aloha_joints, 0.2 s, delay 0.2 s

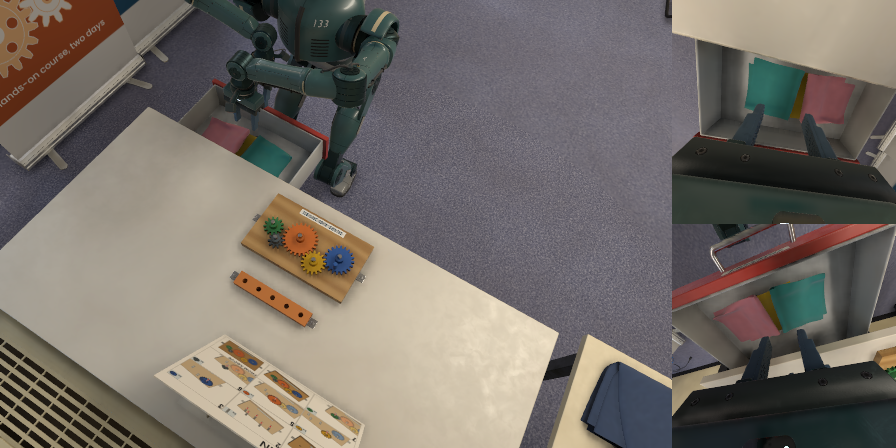R joints 125 20 -108 131 -84 71 -66, 320 -42 884, 28 -1 -96, 10 99 2, 36. L joints 111 11 -101 98 -76 79 83, 415 -25 891, 10 -1 -99, -1 -100 1, 53. Torso joints 258. Base. Camera 1040 584 1955, -40 -17 -90, -50 86 6
[1.939, 0.195, -1.770, 1.710, -1.328, 1.385, 1.456, 0.48, 2.177, 0.343, -1.881, 2.294, -1.465, 1.236, -1.155, 0.33, 0.258, 0.000, 0.000, 0.000]

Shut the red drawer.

[1.976, 0.379, -1.737, 1.818, -1.245, 1.463, 1.382, 0.56, 2.162, 0.325, -1.876, 2.307, -1.399, 1.235, -0.881, 0.27, 0.258, 0.000, 0.000, 0.000]
